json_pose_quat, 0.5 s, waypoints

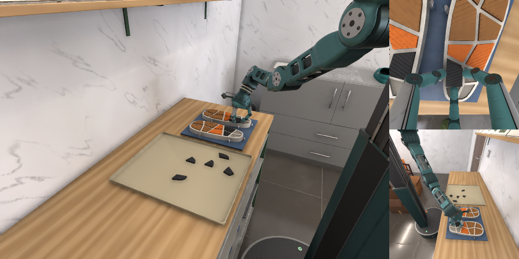R 303 -483 53, 8 -17 -98, -61 -79 9, 39, tips 0 -27 152, 24 14 152, -24 14 152. Base. Camera 416 602 622, 9 -85 -51, -99 -11 1
{"arm": {"position": [0.303, -0.483, 0.053], "rotation": [0.069, 0.943, -0.318, 0.068], "gripper": 0.039, "thumb": [0.000, -0.027, 0.152], "index": [0.024, 0.014, 0.152], "middle": [-0.024, 0.014, 0.152]}, "base": [0.000, 0.000, 0.000]}

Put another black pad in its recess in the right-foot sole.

{"arm": {"position": [0.303, -0.483, 0.052], "rotation": [0.069, 0.943, -0.318, 0.067], "gripper": 0.044, "thumb": [0.000, -0.029, 0.153], "index": [0.027, 0.015, 0.153], "middle": [-0.026, 0.015, 0.152]}}
